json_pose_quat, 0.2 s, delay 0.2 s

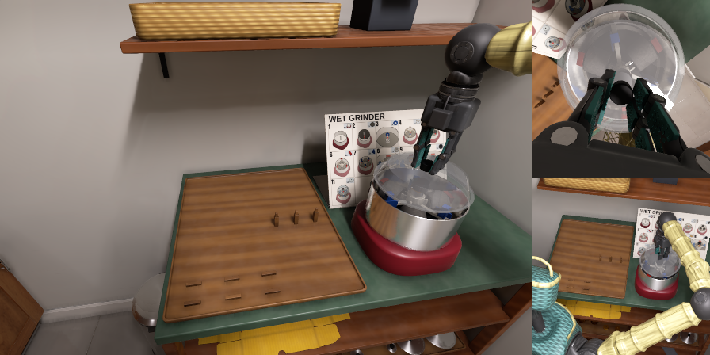R 706 -289 259, 0 -1 -100, -68 -73 0, 28. Base. Head 8 34. Camera 138 11 567, 82 11 -56, 14 -99 0
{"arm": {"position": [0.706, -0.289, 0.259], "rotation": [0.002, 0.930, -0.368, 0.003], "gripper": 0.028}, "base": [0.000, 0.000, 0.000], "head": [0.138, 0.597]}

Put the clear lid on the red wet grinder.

{"arm": {"position": [0.705, -0.290, 0.245], "rotation": [0.003, 0.930, -0.368, 0.003], "gripper": 0.000}, "head": [0.136, 0.597]}
